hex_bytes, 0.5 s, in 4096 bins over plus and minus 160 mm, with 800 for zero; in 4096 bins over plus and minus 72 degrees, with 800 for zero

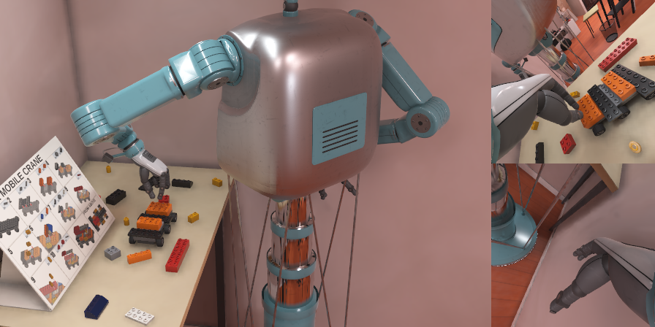R 292 994 1749, 41 91 -4, -78 38 50, 96, tips 15 -12 123, 21 106 124, 4 106 125. L -268 896 1579, 0 100 0, -98 0 19, 0, tips 15 -37 125, 16 -58 127, 6 -44 74. Base. Camera 982, 0 45 89, 100 1 0

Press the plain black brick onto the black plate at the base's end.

8008008008008008000008008008008008008008008008007BB83A7DD800800800FFF800800800800800800800800800800800800
